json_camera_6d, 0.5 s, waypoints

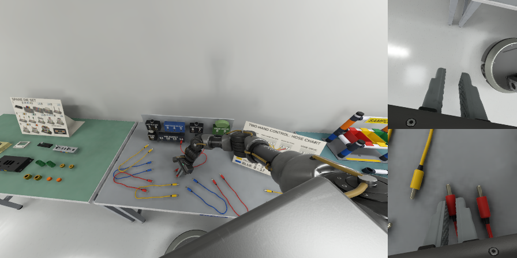R -93 290 827, -44 78 45, -49 -63 60, 11. L -644 351 314, 3 50 87, 99 9 -9, 20. Base. Head -21 46. Camera 811, 0 -70 -72
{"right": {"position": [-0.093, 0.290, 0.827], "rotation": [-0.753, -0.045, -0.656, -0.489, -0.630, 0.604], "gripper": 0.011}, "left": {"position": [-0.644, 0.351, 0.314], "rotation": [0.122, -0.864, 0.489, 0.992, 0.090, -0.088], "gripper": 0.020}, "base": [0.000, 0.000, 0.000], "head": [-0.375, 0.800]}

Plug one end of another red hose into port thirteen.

{"right": {"position": [-0.058, 0.154, 0.709], "rotation": [-0.783, -0.241, -0.574, -0.280, -0.688, 0.670], "gripper": 0.000}, "left": {"position": [-0.644, 0.351, 0.314], "rotation": [0.122, -0.864, 0.489, 0.992, 0.090, -0.088], "gripper": 0.020}, "base": [0.000, 0.000, 0.000], "head": [-0.374, 0.800]}
